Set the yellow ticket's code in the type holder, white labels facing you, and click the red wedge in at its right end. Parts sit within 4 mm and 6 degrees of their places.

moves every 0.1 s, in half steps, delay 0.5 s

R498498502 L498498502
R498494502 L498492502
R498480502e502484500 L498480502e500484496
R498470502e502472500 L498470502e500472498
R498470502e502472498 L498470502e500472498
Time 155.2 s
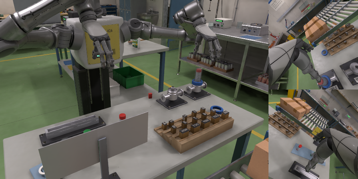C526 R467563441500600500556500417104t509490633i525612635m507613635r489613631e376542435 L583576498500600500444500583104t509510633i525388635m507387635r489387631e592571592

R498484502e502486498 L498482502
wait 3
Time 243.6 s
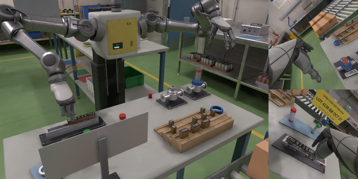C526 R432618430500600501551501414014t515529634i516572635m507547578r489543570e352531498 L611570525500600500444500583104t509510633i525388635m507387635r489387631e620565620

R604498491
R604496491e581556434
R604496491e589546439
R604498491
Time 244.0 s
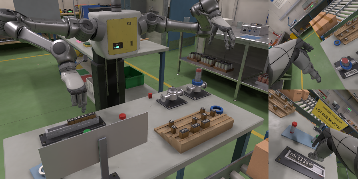C526 R448607428500600501551501414013t515530634i516572635m507547580r489543571e357537490 L611570525500600500444500583104t509510633i525388635m507387635r489387631e619565620

R604500489
R604496489498498498500
R604498489
R602498489
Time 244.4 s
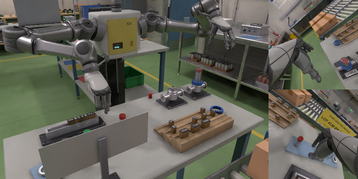C526 R471607425499600502551502414013t515530634i516572635m507547580r489543571e372551475 L611570525500600500444500583104t509510633i525388635m507387635r489387631e619565620

R602498489
R604498489
R602498489e608506491
R602500489
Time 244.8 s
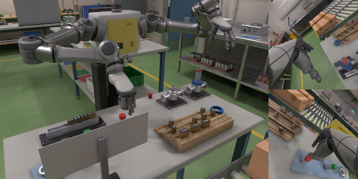C526 R491607422499600502551502414013t515530634i516572635m507547580r489543571e393559464 L611570525500600500444500583104t509510633i525388635m507387635r489387631e620565620

R602498489496500498500
R600500489
R597500487
R587506488
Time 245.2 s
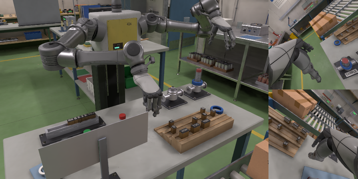C526 R517607419499600502552502415013t515530634i516572635m507547580r489543571e416564459 L611570525500600500444500583104t509510633i525388635m507387635r489387631e620565620

R570516490
R546522494
R518524495
R500520498
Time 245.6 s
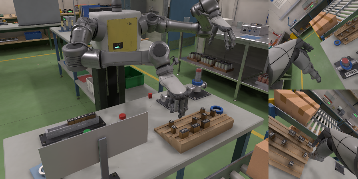C526 R540607416499600501552501415013t515530634i516572635m507547580r489543571e440564460 L611570525500600500444500583104t509510633i525388635m507387635r489387631e620565620

R494510500
hold
hold
hold
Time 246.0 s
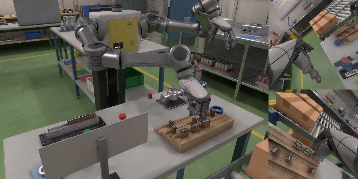C526 R557610414499600501552501415013t515530634i516572635m507547580r489543571e458565464 L611571525500600500444500583104t509510633i525388635m507387635r489387631e620565620

hold
hold
R494498498
hold
